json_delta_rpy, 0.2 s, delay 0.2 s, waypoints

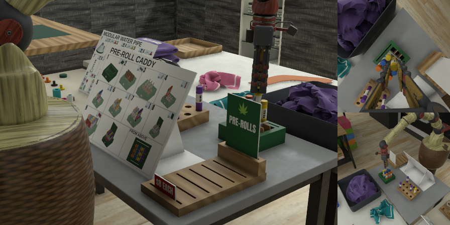R 748 103 182, -2 0 -100, -53 -85 1, 20. Base. Camera -61 -1024 598, 39 85 -35, 91 -42 0

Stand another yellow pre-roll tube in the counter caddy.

{"arm": {"position": {"x": -0.5, "y": 0.0, "z": -31.4}, "rotation": {"roll": 0.1, "pitch": -1.4, "yaw": 0.0}, "grip": 0.10}, "base": {"forward": 0.3, "left": 0.7, "turn_left": 0.0}}
